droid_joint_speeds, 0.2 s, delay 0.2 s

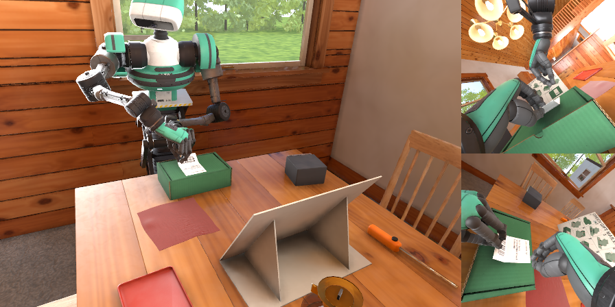R joints 83 20 -69 52 99 -63 -49, 659 -48 136, 4 7 -100, 33 94 8, 0, tips 15 42 124, 24 52 125, 6 50 125, -10 41 60, -21 40 54. L joints 28 10 -57 98 -62 -66 77, 567 -12 105, 78 11 -62, -61 -6 -79, 0, tips 15 -39 123, 24 -51 125, 5 -50 125, -11 -43 56, -22 -42 51. Torso joints 222. Base. Camera 1580 -226 607, -84 33 -44, 35 94 4

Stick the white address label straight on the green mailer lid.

[-0.05, -0.23, -0.07, -0.22, -0.12, 0.08, 0.02, 1.00, 0.000, 0.000, 0.000, 0.000, 0.000, 0.000, 0.000, 0.000, 0.000, 0.000, 0.000, 0.000, 0.000, 0.000, 0.000, 0.00, -0.01, -0.01, -0.01, -0.01, -0.01, 0.00, 1.00, 0.000, 0.000, 0.000, 0.000, 0.000, 0.000, 0.000, 0.000, 0.000, 0.000, 0.000, 0.000, 0.000, 0.000, 0.000, 0.000, 0.000, 0.000, 0.00]
